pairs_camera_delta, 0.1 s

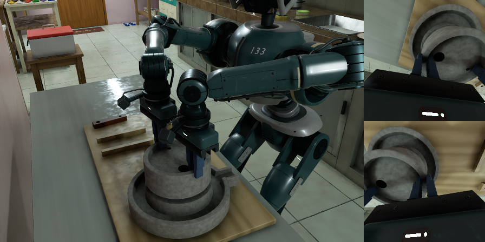R -57 54 870, 4 87 48, -57 -38 73, 12. L 32 114 757, 4 87 49, -57 -38 73, 12. Base. Camera 637, -3 -88 -48

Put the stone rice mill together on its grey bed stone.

R: position x=+0 y=+3 z=+1 rotation rx=-0.3 ry=+0.4 rz=+0.2 grip=-12 | L: position x=+1 y=+2 z=+3 rotation rx=-0.1 ry=+0.5 rz=+0.2 grip=-12 | base forward=+0 left=+0 turn_left=+0.0
